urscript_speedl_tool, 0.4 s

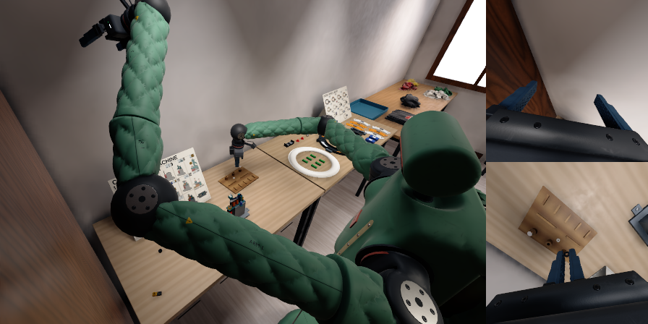R 15 806 1046, 0 100 0, 15 0 -99, 10. L -407 162 762, -85 47 24, 38 24 89, 110. Base. Camera 950, 4 60 80, 100 -6 0

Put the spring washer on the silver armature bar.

speedl(in_tool([-0.008, 0.199, -0.069, 0.00, 0.00, 0.96]), a=5) # right
rq_move(235) # right
speedl(in_tool([0.000, 0.000, 0.000, 0.00, 0.00, 0.00]), a=5) # left
rq_move(0) # left
set_base([0.000, 0.000, 0.000])
